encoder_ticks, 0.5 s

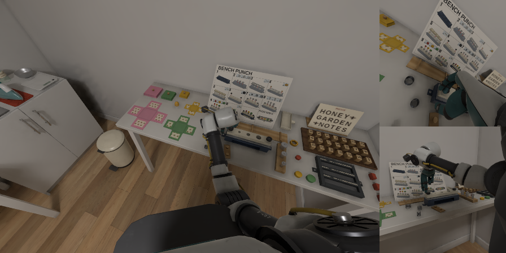R joints 18 -3 91 -28 -80 40, 522 -278 906, 1 0 -100, 74 -67 1, 30, tips 15 25 124, 24 69 126, 6 69 125, -10 40 66, -22 39 60. Torso joints 419. Base. Camera 70 -16 1517, 63 -11 -77, -17 -99 0
2258,2008,3080,1729,1140,2508,30,15,25,124,24,69,126,6,69,125,-10,40,66,-22,39,60,419,0,0,2048

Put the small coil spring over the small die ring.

2197,2010,3175,1872,1197,2262,30,15,24,124,24,69,125,6,69,125,-11,40,66,-21,39,60,419,0,0,2048
